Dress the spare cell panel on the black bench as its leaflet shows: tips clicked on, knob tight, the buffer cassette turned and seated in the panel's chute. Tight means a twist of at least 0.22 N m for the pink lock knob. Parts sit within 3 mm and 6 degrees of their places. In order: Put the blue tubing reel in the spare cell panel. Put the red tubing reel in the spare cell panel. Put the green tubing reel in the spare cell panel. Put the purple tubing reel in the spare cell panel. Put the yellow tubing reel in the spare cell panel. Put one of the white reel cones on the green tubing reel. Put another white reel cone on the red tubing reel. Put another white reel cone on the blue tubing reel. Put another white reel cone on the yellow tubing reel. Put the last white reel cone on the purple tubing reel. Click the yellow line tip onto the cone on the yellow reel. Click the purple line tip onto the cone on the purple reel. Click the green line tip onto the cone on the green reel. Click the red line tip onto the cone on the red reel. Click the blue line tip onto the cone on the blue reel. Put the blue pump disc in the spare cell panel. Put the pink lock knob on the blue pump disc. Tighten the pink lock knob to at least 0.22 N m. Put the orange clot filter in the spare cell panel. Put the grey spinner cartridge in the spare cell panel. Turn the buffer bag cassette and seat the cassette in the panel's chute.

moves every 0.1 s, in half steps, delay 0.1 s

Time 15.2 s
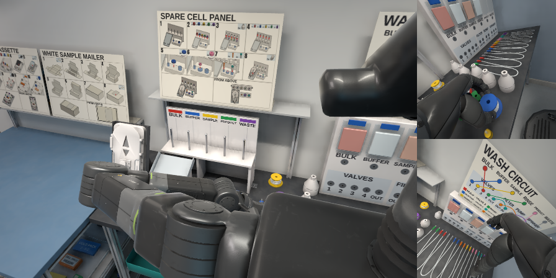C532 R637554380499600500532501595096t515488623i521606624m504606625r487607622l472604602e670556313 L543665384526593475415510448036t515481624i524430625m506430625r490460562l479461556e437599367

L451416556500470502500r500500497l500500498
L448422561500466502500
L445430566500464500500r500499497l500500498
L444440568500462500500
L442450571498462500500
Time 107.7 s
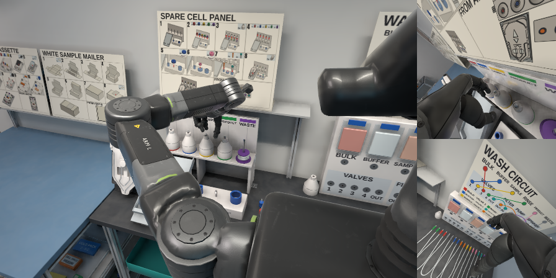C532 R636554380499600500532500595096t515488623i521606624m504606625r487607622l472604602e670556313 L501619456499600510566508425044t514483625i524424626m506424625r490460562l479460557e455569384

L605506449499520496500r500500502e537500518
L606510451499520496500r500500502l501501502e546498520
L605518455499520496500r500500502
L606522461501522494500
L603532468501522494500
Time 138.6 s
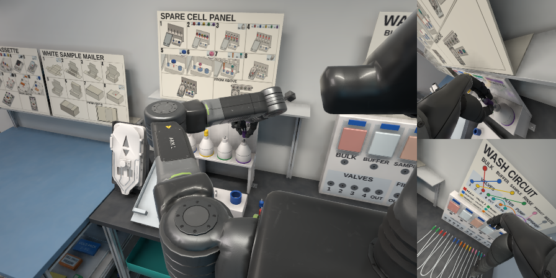C532 R637554380499600500532500595096t515488623i521606624m504606625r487607622l472604602e670556313 L529620456497598518555517418009t515466624i524443625m506442625r490457556l478458551e473576392

L502512500501500512500
L500514500
L500514500
L498514499
L498512499
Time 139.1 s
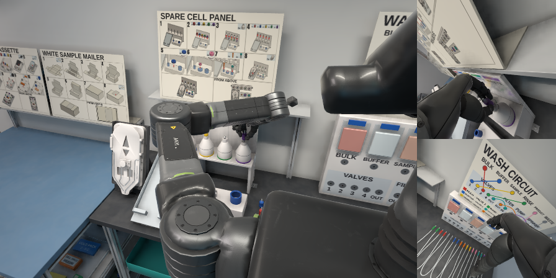C532 R637554380499600500532501595096t515488623i521606624m504606625r487607622l472604602e670556313 L530624456491598518554520418009t515466624i524443625m506442625r490457556l478458551e476577392

L498510499t499493498
Lt499494499i500502499
Lt499493498i500503499
Lt500491498i499503499m500504499
Lt501488497i499505499m500505498
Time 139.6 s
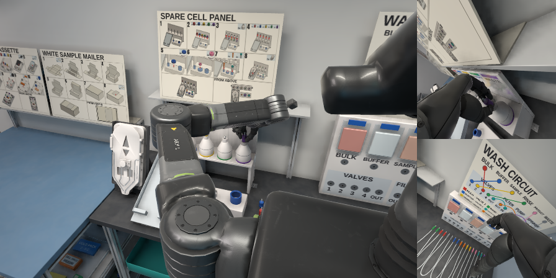C532 R637554380499600500532500595096t515488623i521606624m504606625r487607622l472604602e670556313 L530625456491598518554520418009t515467624i524444625m506442625r490457556l478458551e476578392

L498502499t502481493i498508497m500509496
L498506499t502480492m500510495
L498510500t502479492i498510496m500511495
L498512500
L498514500
L496516501i498509497
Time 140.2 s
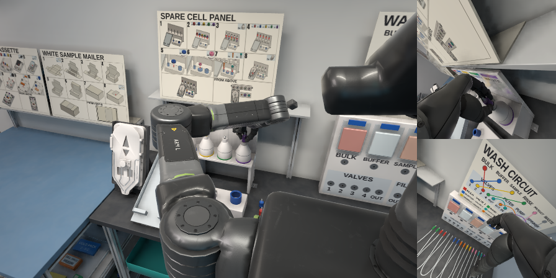C532 R637554380499600500532500595096t515488623i521606624m504606625r487607622l472604602e670556313 L530626456491598519554520418007t515465623i524445625m506442624r490457556l478458551e476578392

hold
hold
L496510501
L496504501e502496501
L496498501e500488500
L498494500e500494500
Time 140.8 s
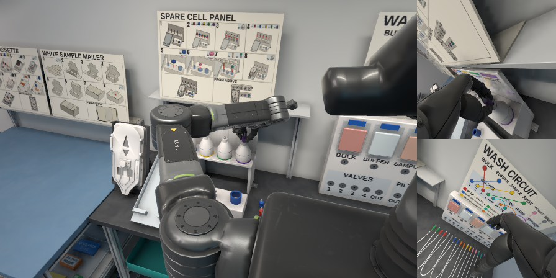C532 R637554380499600500532500595096t515488623i521606624m504606625r487607622l472604602e670556313 L530626456491598519554520418006t515465623i524445625m506442625r490457556l478458551e476578392

Le500498500
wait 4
L498498500t501489497i499504499m500505498
Lt499500500i500501500m500501500
L498500500t500501500i500499500m500499500
L498498500t500501500i500498500m500498500
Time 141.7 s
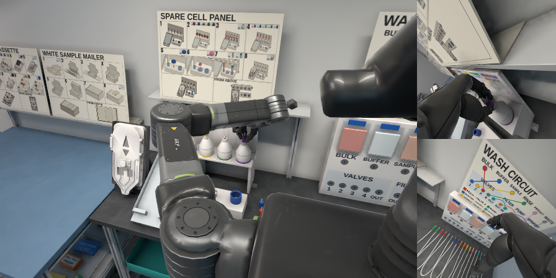C532 R637554380499600500532500595096t515488623i521606624m504606625r487607622l472604602e670556313 L530625456491598518554520418009t515467624i524444625m506442625r490457556l478458551e476577392

L498484499t500501500i500497500m500497500
L495466495t500502500i500497500m500497500
L482450473t500508500i500489500m500491500r500501504l500500502
L472448449502504500500t501515499i500484500m500487500l500501503
L480482424504510499500t500513500i500484500m500486500r500502507l501503504e447490484
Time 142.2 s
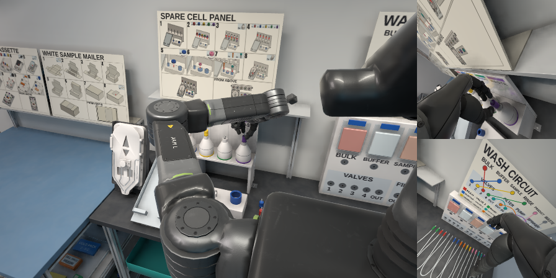C532 R637554380499600500532501595096t515488623i521606624m504606625r487607622l472604602e670556313 L528619454491598519554520418022t515473624i524437625m506435625r490458558l478459552e474575392

L498528412503516497500t500507500l501502505e453510484
L512558409503520497500r500499503l500500503e469524489
L519568412505520497500r500500502l500500503e475534491
L519570415505520497500r500500502e484538493
L518576418503520497500r500501502e487538495
